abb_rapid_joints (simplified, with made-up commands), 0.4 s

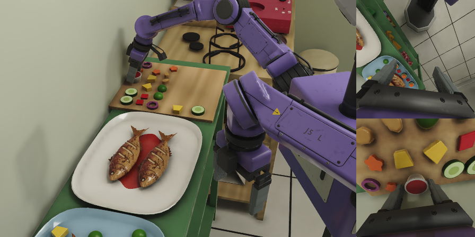R joints 147 48 -25 65 -2 -54 -3, 484 -703 41, 27 -13 -95, 44 90 0, 66. L joints 155 41 62 111 -3 -114 119, 370 139 266, 0 0 -100, -37 93 0, 94. Torso joints 769. Base. Camera 589 638 844, -16 -78 -61, -98 21 0
T_ROB_R: MoveAbsJ [146.9,47.9,-24.9,65.2,-1.9,-53.7,-2.8], v10, fine, tool0;
T_ROB_R: g_MoveTo 65.8;
T_ROB_L: MoveAbsJ [155.0,40.7,61.8,111.3,-3.5,-113.8,118.8], v10, fine, tool0;
T_ROB_L: g_MoveTo 94.0;
Set_torso [769.1];
Set_base [0.0,0.0,0.0];

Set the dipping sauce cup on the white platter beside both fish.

T_ROB_R: MoveAbsJ [146.2,48.3,-24.6,65.5,-2.2,-52.5,-3.3], v20, fine, tool0;
